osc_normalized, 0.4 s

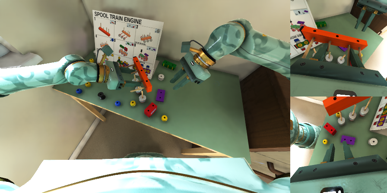R 446 -130 159, -9 50 -86, 98 18 -1, 27. L 480 40 163, 30 -81 -50, -94 -35 1, 66. Base. Camera 191 -1 487, 51 -1 -86, -1 -100 0

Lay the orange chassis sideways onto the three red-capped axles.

[0.000, 0.000, 0.000, 0.000, 0.000, 0.000, 0.51, 0.020, 0.064, -0.014, 0.000, 0.000, 0.000, -0.01, 0.000, 0.000, 0.000]
